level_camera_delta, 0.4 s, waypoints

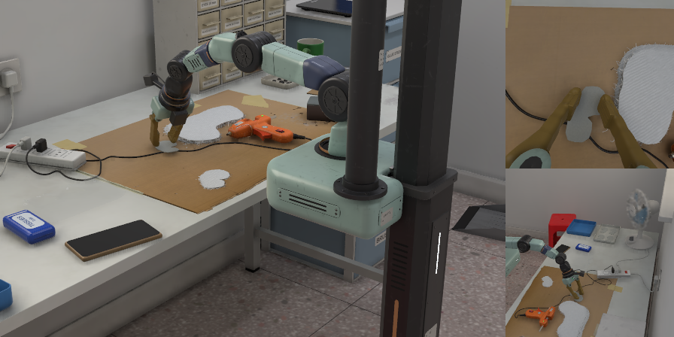R -205 670 1817, -26 87 43, 86 0 51, 28. Camera 693, 0 38 92, 100 0 0

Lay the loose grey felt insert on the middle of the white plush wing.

R500506500
